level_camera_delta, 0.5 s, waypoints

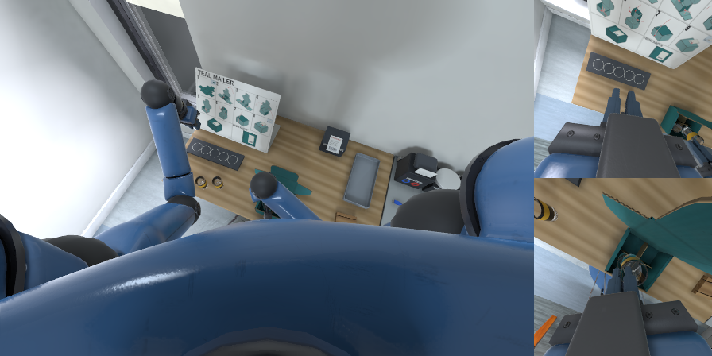R -8 742 227, 0 98 17, 95 -6 31, 8. L -270 613 459, 7 95 29, 98 0 -22, 14. Base. Camera 1697, 0 93 37, 100 0 0

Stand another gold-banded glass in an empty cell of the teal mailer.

R555500485498492497498 L500499500501500500500 B500500500
